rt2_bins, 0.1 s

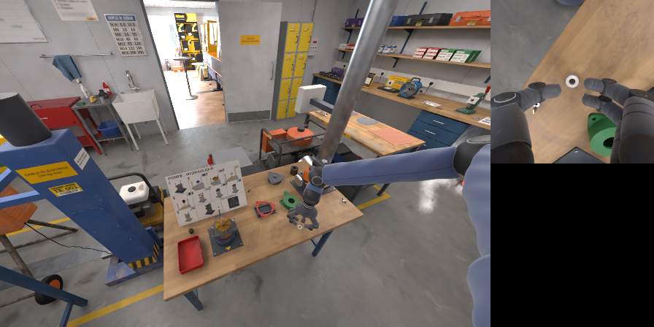R 643 -308 27, -1 0 -100, 51 86 -1, 35, tips 0 -29 159, 15 28 161, -15 28 160. Base. Camera 143 -7 881, 77 1 -63, 2 -100 0

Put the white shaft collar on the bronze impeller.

0 128 128 124 128 128 128 197 128 128 128 128 128 128 128 128 128 128 128 128
